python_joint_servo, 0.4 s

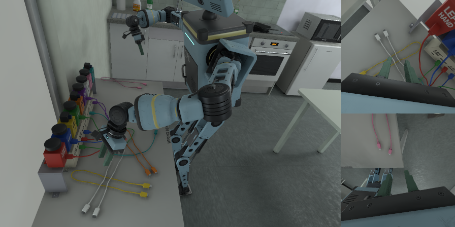R joints 89 82 -83 111 -71 94 -150, 312 -396 205, -32 27 -91, -6 -96 -27, 34. L joints 113 64 -121 92 -107 55 -119, 535 476 148, 35 16 -92, 43 -90 1, 34. Torso joints 496. Base. Camera 471 1011 798, -23 -75 -62, -97 20 13
right.servo_j([1.556, 1.430, -1.443, 1.944, -1.233, 1.633, -2.619])
right.gripper.move(0.034)
left.servo_j([1.975, 1.120, -2.110, 1.602, -1.863, 0.964, -2.071])
left.gripper.move(0.034)
torso.move(0.496)
base.move(0.000, 0.000, 0.000)

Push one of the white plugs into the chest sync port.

right.servo_j([1.553, 1.426, -1.446, 1.938, -1.234, 1.632, -2.620])
left.servo_j([1.914, 1.074, -2.146, 1.450, -1.976, 0.999, -1.666])
